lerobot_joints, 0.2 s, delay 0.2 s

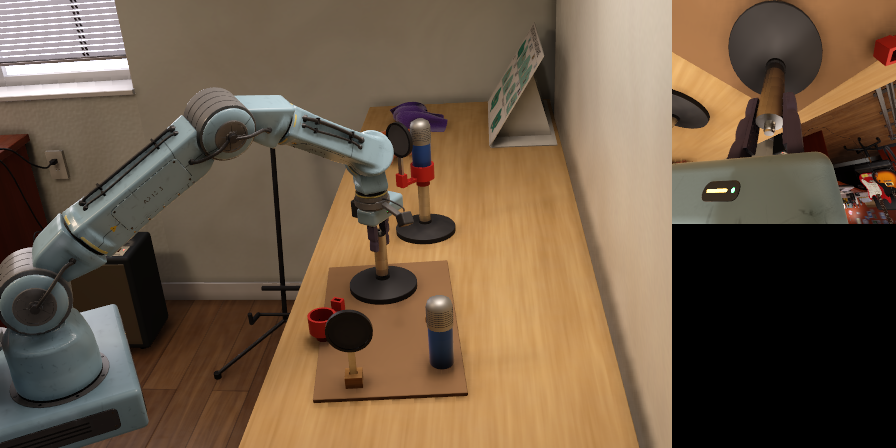R joints 1 54 14 70 -32 67 -124, 695 73 113, 0 0 -100, -86 -51 0, 25. Torso joints 527. Base. Camera 167 -1253 851, 29 85 -43, 93 -36 -10
{"j1.pos": 0.9, "j2.pos": 53.8, "j3.pos": 14.4, "j4.pos": 70.4, "j5.pos": -31.9, "j6.pos": 67.2, "j7.pos": -124.1, "grip.pos": 35, "t1.pos": 527.3, "forward.pos": 0.0, "left.pos": 0.0, "turn_left.pos": 0.0}

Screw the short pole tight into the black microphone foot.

{"j1.pos": -6.4, "j2.pos": 53.1, "j3.pos": 1.9, "j4.pos": 70.7, "j5.pos": -19.5, "j6.pos": 65.7, "j7.pos": -78.9, "grip.pos": 18, "t1.pos": 527.7, "forward.pos": 0.0, "left.pos": 0.0, "turn_left.pos": 0.0}
